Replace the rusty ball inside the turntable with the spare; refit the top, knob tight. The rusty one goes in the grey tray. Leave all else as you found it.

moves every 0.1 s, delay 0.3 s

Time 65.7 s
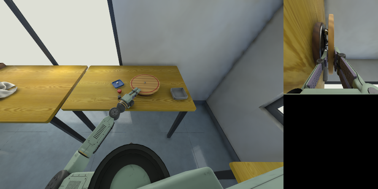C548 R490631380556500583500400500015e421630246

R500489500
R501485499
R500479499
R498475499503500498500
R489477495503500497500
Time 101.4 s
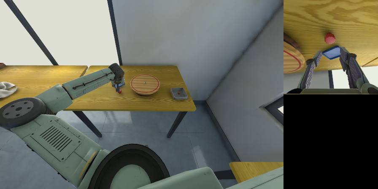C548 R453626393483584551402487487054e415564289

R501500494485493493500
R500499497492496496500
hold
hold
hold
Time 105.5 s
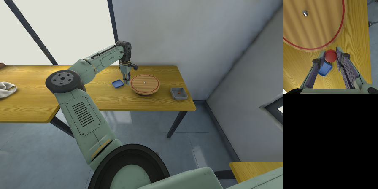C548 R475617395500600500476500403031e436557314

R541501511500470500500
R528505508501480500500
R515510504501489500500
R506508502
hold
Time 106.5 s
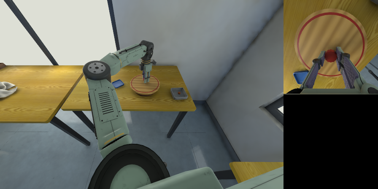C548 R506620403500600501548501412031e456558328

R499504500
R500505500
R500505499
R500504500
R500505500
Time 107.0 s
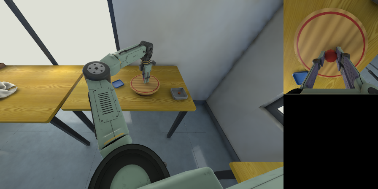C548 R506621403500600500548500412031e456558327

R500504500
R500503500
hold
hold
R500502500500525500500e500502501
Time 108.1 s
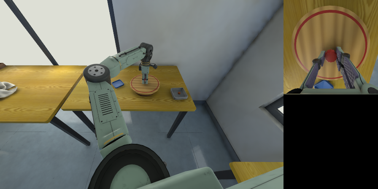C547 R506623403500600500485500401031e455561328

R500501500500563500500
R500501500500564500500e500504501
R500501500500563500500
R500501500500563500500e500504501
R500501500500563500500
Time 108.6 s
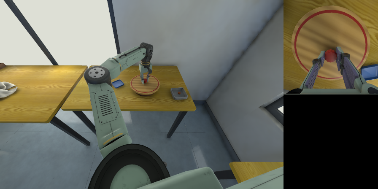C547 R506623403500600500408500461031e455563328

R500501500500564500500e499505500
R500501500500563500500
R500501501500563500500e500503500
R500501501500563500500
R500501501500562500500e500502500
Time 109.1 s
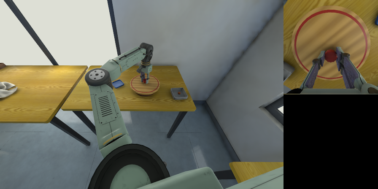C548 R506623403500600500433500575031e455566329

R500501500500564500500
R500501500500563500500e500503501
R500501501500564500500e500502500
R500501501500563500500
R500501501500559500513e500502500
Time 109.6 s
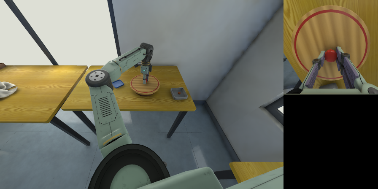C547 R506623403500600500538500593031e455568329

R500501501500539500500
R500501501500515500500
hold
hold
hold
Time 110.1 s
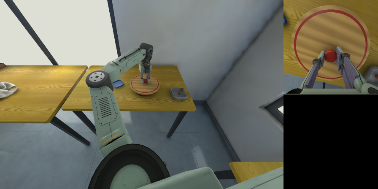C547 R506623403500600500596500528031e454569329

hold
hold
R500500499500496500500
R500500500500476500500
R500499500500454500500e501498501
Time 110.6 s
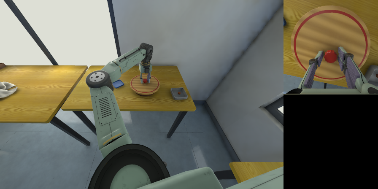C548 R506623403500600500596500528044e455569329

R500499500500442500500
R500499500500440500500e500495499
R500500500500440500500
R500499500500440500500e501495500
R500499500500439500500
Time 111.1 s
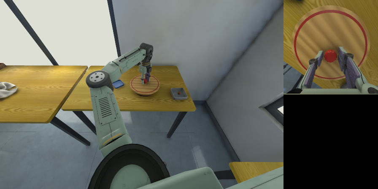C548 R506623403500600500569500573044e455569329

R500500500500439500500e500494499
R500501500500439500500
R500500500500441500500
R500500500500439500500e500496499
R500500500500440500500
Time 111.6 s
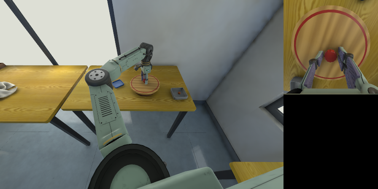C548 R506623403500600500459500591044e455566329

R500500500500439500500
R500500500500439500500e500496499
R500500500500440500500
R500499500500440500500e501492499
R500500500500440500500
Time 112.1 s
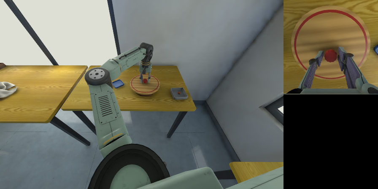C548 R506623403500600500400500507044e455565328

R500500500500439500500
R500500500500440500500e500496499
R499500500500444500460
R499499500500463500460
R500500500500485500460
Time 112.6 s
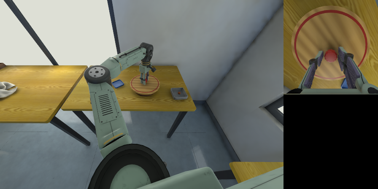C548 R506623403500600500446500416044e455563328

R500500500500498500461
hold
R500501500500500500500
hold
hold
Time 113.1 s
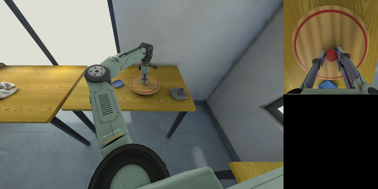C548 R506623403500600500486500401032e455562328

hold
hold
R501501500500525500500e501498500
R501501501500550500500
R501501501500562500500
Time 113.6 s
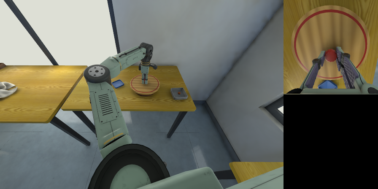C547 R506623403500600500486500401031e455562328

R501501501500563500500e499506500
R501501501500563500500
R501501501500563500500e500502500
R501501501500562500500
R501501500500563500500
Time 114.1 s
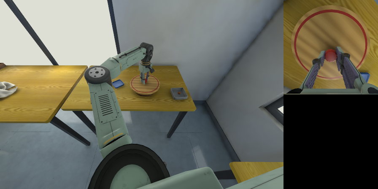C547 R506623403500600500414500449031e455563328

R501501500500563500500e500504501
R501501500500564500500
R501501500500564500500e500504501
R501501500499565500500
R501501500500565500500e500504501
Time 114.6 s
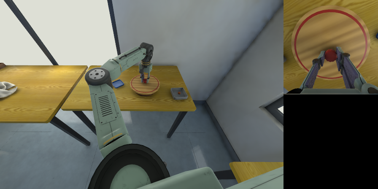C548 R506623403500600500415500553031e455565329

R501501500500564500500
R500501500499562500500e500500499
R500501500500564500500
R500501500500564500500e500503501
R500501500499563500500
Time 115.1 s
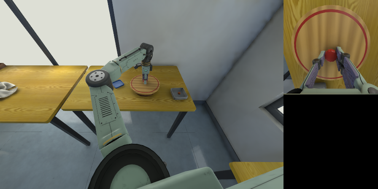C547 R506623403500600500512500599031e455568329

R500501500499564500500e501501500
R500501500500562500500
R500501501500563500500e501501501
R500501501499559500513
R500501501500538500500
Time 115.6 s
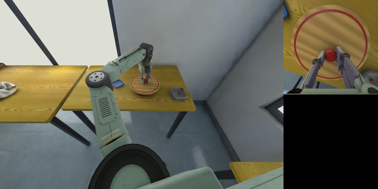C547 R506622403500600501595500532031e454568329

R501501500
hold
R500499500500496500500
R500499500500475500500e501497501
R500500500500452500500
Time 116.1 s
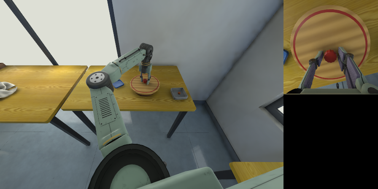C548 R506623403500600500594500465044e454570329

R500500500500439501500e501497500
R499500500500438500500
R500499501500438500500e501495500
R500500501500437500500
R501500500500437500500e501496500
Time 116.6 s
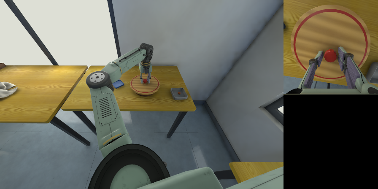C548 R506623403500600500595500531044e455570329

R500500500500437500500
R499500500500437500500e500497500
R500500500500436500500
R500500500500437500500e500494499
R500500500500437500500
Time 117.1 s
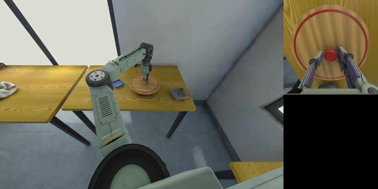C548 R506623403500600500525500597044e455568329

R500500500500436500500e500495499
R500500500500437500500
R500500500500436500500e501494500
R500500500500438500500
R500500500500436500500e500495499
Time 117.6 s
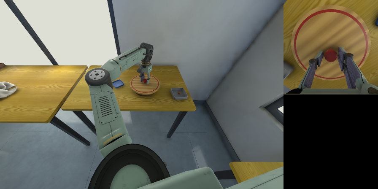C548 R506623403500600500424500565044e455566329

R500500500500436500500
R500500500500437500500e501493499
R500500500500437500500
R500500500500436500500
R500500500500440500460e500495499
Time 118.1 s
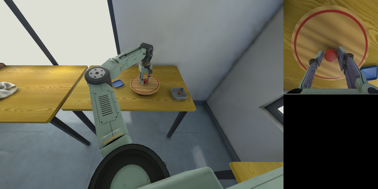C548 R506623403500600500414500449044e455564328

R500500500500463500460
R500499500500485500460
R500500500500498500461
hold
hold
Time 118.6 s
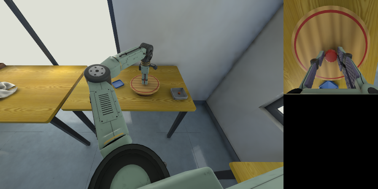C547 R506623403500600500486500401035e456561328

hold
hold
hold
hold
R500501500500525500500
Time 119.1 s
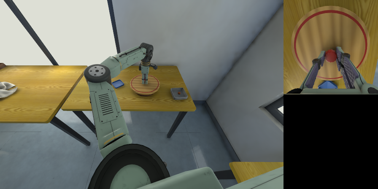C548 R506623403500600500486500401031e456561328

R500501500500549500500e499504500
R500501500500561500500
R500501500500563500500e499504500
R500501500500563500500
R500501500500563500500e499504500
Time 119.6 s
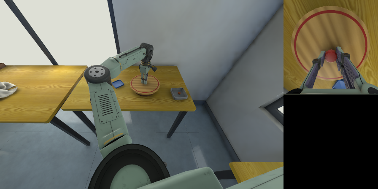C547 R506623403500600500445500416031e455562328

R500501500500563500500
R500501500500564500500e499503500
R500501500500563500500
R500501500500562500500e500503501
R500501501499563500500
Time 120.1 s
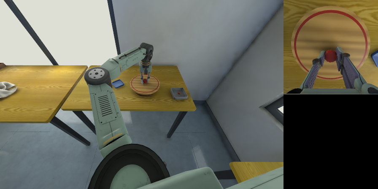C547 R506623403500600500401500513031e455565328

R500501500500562500500e500504501
R501501500500563500500
R501501500499563500500e501501500
R501501500500564500500
R501501500500562500500
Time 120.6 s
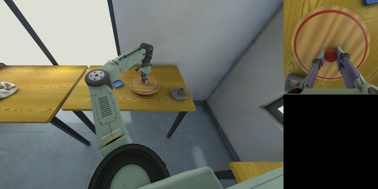C547 R506623403500600501458499591031e454567328

R501501500499563500500e502502501
R501501500499564500500
R501501500500563500500
R501501500500563500500e501504502
R501501500499564500500
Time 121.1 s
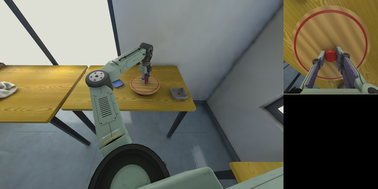C547 R506623403500600501571500570031e455568329

R501501500500560500513e501500501
R501501500500539500500
hold
hold
R499499500500496500500
